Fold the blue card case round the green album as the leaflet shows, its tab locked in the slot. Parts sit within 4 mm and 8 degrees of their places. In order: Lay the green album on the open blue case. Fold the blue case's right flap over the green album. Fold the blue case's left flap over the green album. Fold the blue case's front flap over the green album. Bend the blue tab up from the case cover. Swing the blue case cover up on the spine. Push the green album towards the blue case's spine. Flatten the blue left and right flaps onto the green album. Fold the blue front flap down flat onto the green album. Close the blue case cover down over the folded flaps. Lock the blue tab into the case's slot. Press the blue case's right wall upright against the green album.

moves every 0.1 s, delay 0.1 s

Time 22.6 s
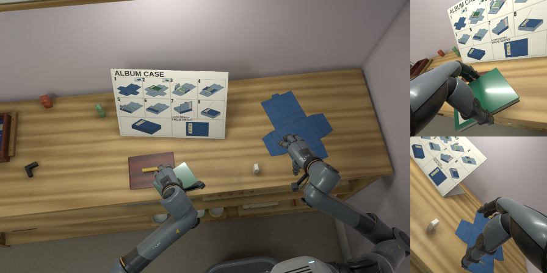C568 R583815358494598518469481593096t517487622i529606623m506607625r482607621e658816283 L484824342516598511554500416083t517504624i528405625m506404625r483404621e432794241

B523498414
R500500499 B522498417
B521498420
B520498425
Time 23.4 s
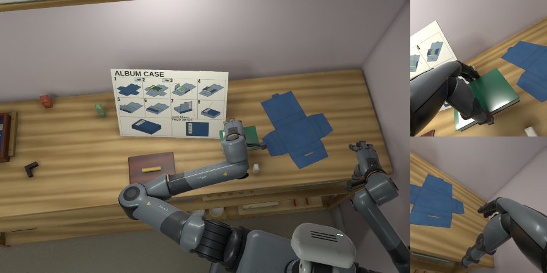C568 R638815351502598519512481597096t517487622i529606623m506607625r482607621e673816250 L542824380519598503512500401083t517504624i528405625m506404625r483404621e452794313

B511499461
L499499499 B509499469
B506499478
R499500500 B504499487
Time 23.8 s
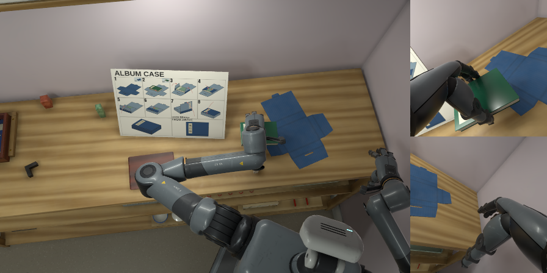C568 R651815346504598518523481595096t517487622i529606623m506607625r482607621e674816241 L559824385519598501501500400083t517504624i528405625m506404625r483404621e463794330

L498499499
hold
hold
hold
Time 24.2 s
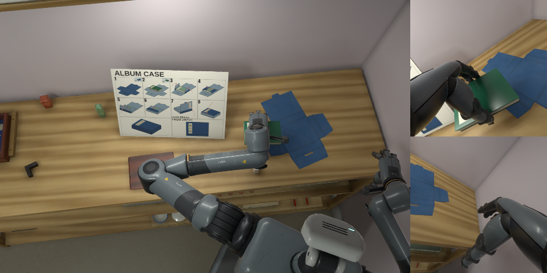C568 R653815345505598518524481595096t517487622i529606623m506607625r482607621e674816239 L560824385519598500499500400083t517504624i528405625m506404625r483404621e465794333

hold
L503500501500499500500 B500500500
L517504505500495500500
L533509509500491500500
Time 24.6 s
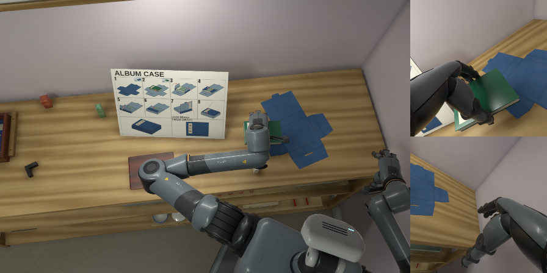C568 R652815345505598518524481595096t517487622i529606623m506607625r482607621e674816239 L561824386519598501501500400083t517504624i528405625m506404625r483404621e465794334

L541511512500489500500
L542510512500488501500
L542509511501488501500
L541510510501489500500
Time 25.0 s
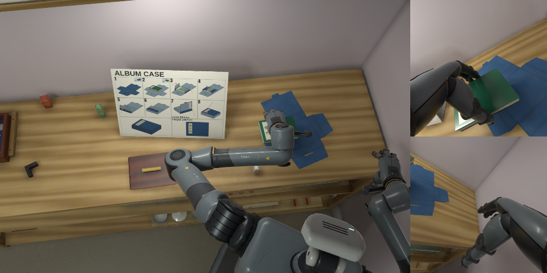C568 R653815346505598518524481595096t517487622i529606623m506607625r482607621e674816239 L579829391518598503518500402083t517504624i528405625m506404625r483404621e485804346

L540510510500489499500
L538511510500489500500t500475501i499517501r500505500
L532513509501491500500
L524515506501493500500
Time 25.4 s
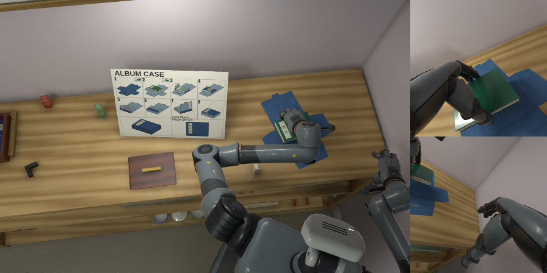C568 R653815345505598518524481595096t517487622i529606623m506607625r482607621e674816239 L596834396517598506534500406083t517504624i528405625m506404625r483404621e507809353

L512518503
L504520501e502503498
L500513501500500499500
hold
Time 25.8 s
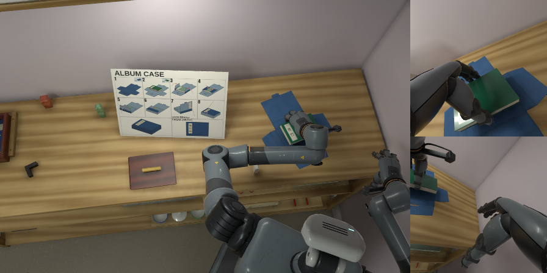C568 R653815345505598518524481595096t517487622i529606623m506607625r482607621e674816239 L601842397517598508539500408083t516504624i528406625m506405625r483404621e515811353

L500499500
hold
L500501499
L499509501500499500500
L498516502
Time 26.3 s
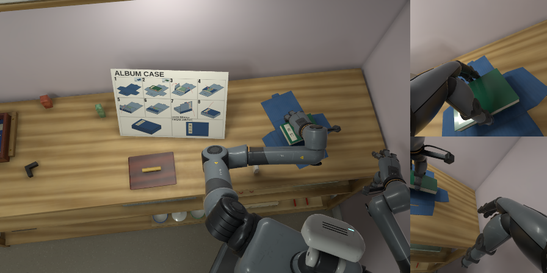C568 R652815345505598518524481595096t517487622i529606623m506607625r482607621e674816239 L601843397518598508539500408083t516504624i528406625m506405625r483404621e515811352

L499516501t502474501i499516501r500505501
L499511500
L500506500
L500504500
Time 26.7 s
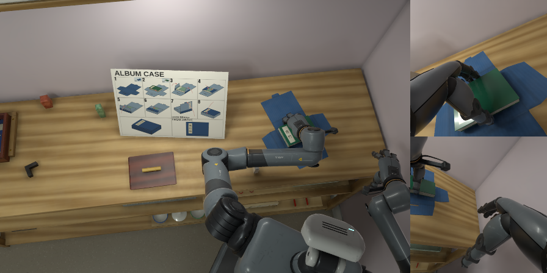C568 R652815345505598518524481595096t517487622i529606623m506607625r482607621e674816239 L601849398517598508540500408083t517504623i528406625m506405625r483405621e514813351

Li499516501r499504500
hold
hold
L500500500
Li499516501r499505501
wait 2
Lt501485502i500510501m500505500r500503500
Lt500497500i500502500m500501500r500501500
Lt500501500i500499500m500499500r500499500
Lt500501500i500498500m500498500r500498500
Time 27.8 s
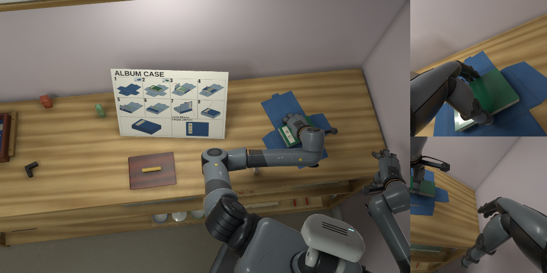C568 R652815345505598518524481595096t517487622i529606623m506607625r482607621e674816239 L601849398517598508540500408085t517506623i528405625m506404625r483404621e514813351

Lt500501500i500498500m500498500r500497500
Lt500502500i500498500m500497500r500497500
Lt500506499i501494500m500492500r499493500
Lt500506499i501493499m500491500r499492500
Li501494499
Li500497499
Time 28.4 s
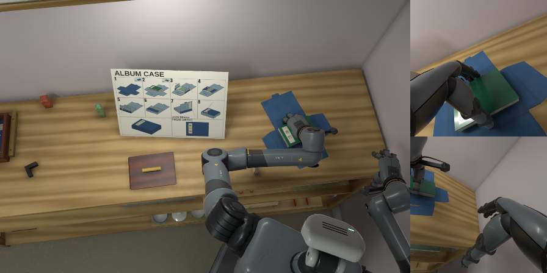C568 R652815345505598518524481595096t517487622i529606623m506607625r482607621e674816239 L601849398517598508540500408096t516512622i529397624m506396625r482396622e514813351

hold
hold
hold
L500498500
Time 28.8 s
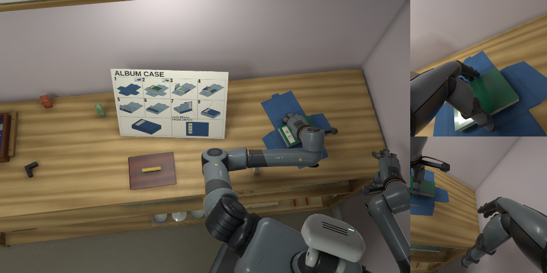C568 R652815345505598518524481595096t517487622i529606623m506607625r482607621e674816239 L601849398517598508540500408096t516513622i529394623m506393625r482394621e514813351

L500494499
L500488499
L500485500
L500483500
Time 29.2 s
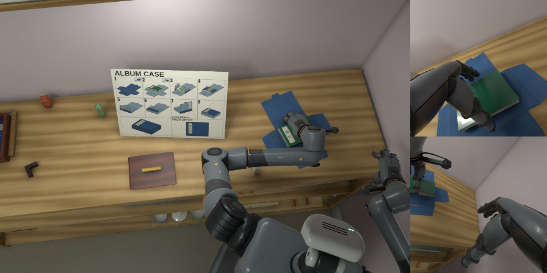C568 R652815345505598518524481595096t517487622i529606623m506607625r482607621e674816239 L601846398517598508540500408096t516513622i529394623m506393625r482394621e514813351

L500485500
hold
hold
L500500500
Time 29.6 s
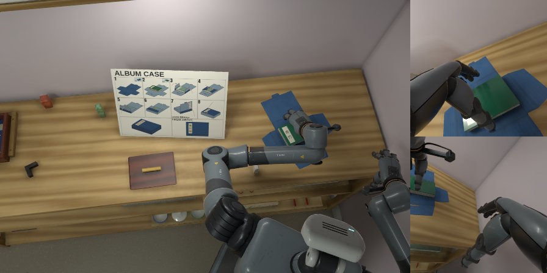C568 R652815345505598518524481595096t517487622i529606623m506607625r482607621e674816239 L601841398517598508540500408096t516513622i529394623m506393625r482394621e515811352

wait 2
Rm500487500r500495501
Rm500461491r502473499
Ri500499500m500443469r505441478
Rm500452455r504440453
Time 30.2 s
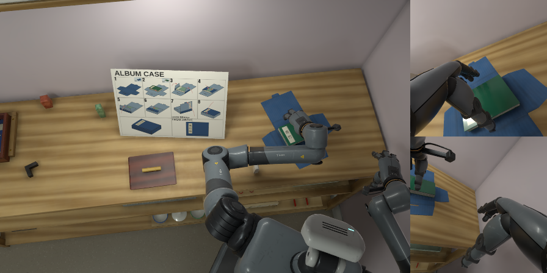C568 R652815345505598518524481595090t517487622i529606623m506581621r484591622e674816239 L601841398517598508540500408096t516513622i529394623m506393625r482394621e515811352

Rm500474460r502462448
hold
hold
Rm500500497r500500496
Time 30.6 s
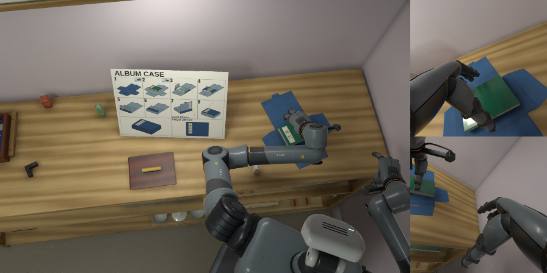C568 R652815345505598518524481595071t517487622i529605624m506544577r487540569e674816239 L601841398517598508540500408096t516513622i529394623m506393625r482394621e515811352

Rm500500499
Lm500513500r500504501
Lm500540491r502526498
Li500501500m500557469r505558479
Lm500548455r504559454
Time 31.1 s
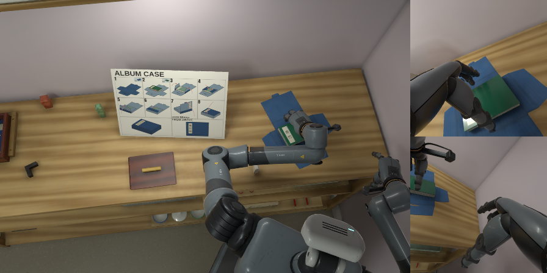C568 R652815345505598518524481595071t517487622i529605624m506544575r487540567e674816239 L601841398517598508540500408090t516513622i529394623m506419621r484409622e515811352

Lm500525460r502539451
hold
Lm500501492
Lr500500494
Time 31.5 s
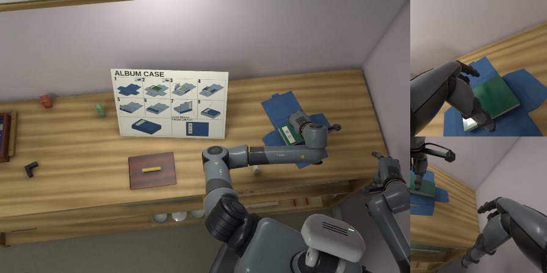C568 R652815345505598518524481595071t517487622i529605624m506544575r487540567e674816239 L601841398517598508540500408071t516513622i529395623m506456577r487460572e515811352

R498503507499501500500t500504501i499491501 L498500499501503500500t500496502i499509502m500500499
R494511524497503501500t500510502i499485502 L495500495501509501500t500490502i498515502
R490518539495504502500t500511502i499484498 L491500493501515502500t500489502i498516499
R487520545495504502500t500511501i499487492 L490500493501518503500t500490501i499511495e473492501
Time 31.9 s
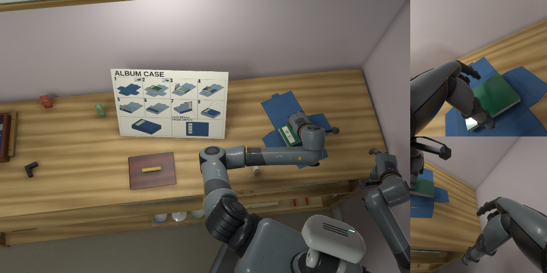C568 R651818352504599515527484595059t517493623i528594625m506544575r487540567e674816245 L600841396517598507531502405060t517507623i528406625m506456575r487460567e512811352

R487520545495505502500t500510496i499488486 L489499492502518503500t500490497i499506493e473490500
R489520544495505502500t500510492i500491487 L490498492502518502500t500490492i500504493e473491498
R489520543495505502500t500511487i500497493 L491498492501518502500t500491494i500502499e475490498
R488520544495505501500t500510489i500501500 L490499493501517502500t500491501i499510496m500500498r500499498
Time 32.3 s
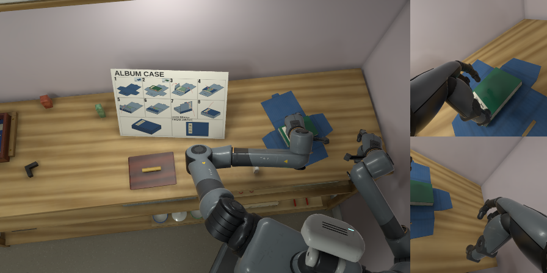C568 R646828371502600506534494594037t517507619i527578611m506544575r487540567e670817266 L595841393514599506504506400041t517493620i527416618m506456575r487460567e501808352

R488520545495504502500t500507500i500494498m500500498r500501499 L490499494501517502500t500502502i500501498m500500499r500500499
R488520544495504502500t500500498i500498498m500500499r500501500 L490499494501517502500t500500496m500501500
R489523541496506502500t500500499i500498500 L491499494502518503500t500496497i500500501m500501500
R492532533497509502500t501509494i500494498m500500498r500500498 L492499495502518503500t500502498i500498500m500500501
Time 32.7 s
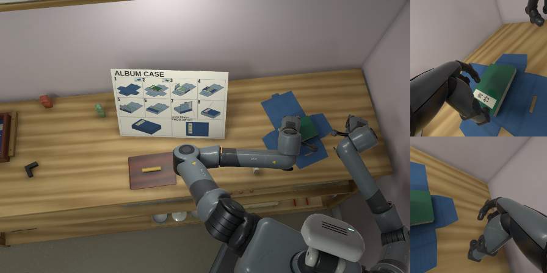C568 R640837390499600497541503591029t517514613i527575609m506544574r487541566e661813284 L591840390512599505477508403037t517491618i527419616m506457574r487460566e490803350

R494536522498509502500t500501496i500501500m500500501r500499500 L492498495501518502500t500501497
R497530511499505501500 L491498495501517502500t500502497e480481497
R500519502t499496499 L491498495501517502500
R501509499r500500501 L492497495501518502500i500499500
